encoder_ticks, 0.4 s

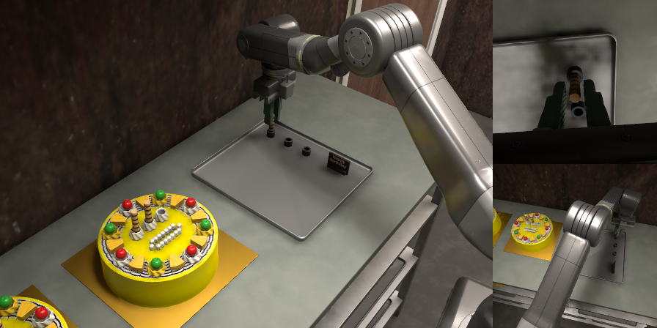R joints 24 70 36 0 74 -16, 694 -354 61, 0 0 -100, -14 -99 0, 18. Torso joints 438. Base. Camera 206 617 813, 38 -67 -64, -85 -52 3
2321,2845,2453,2049,2893,1869,18,438,0,0,2048

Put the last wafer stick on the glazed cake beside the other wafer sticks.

2321,2846,2452,2049,2893,1869,11,438,0,0,2048
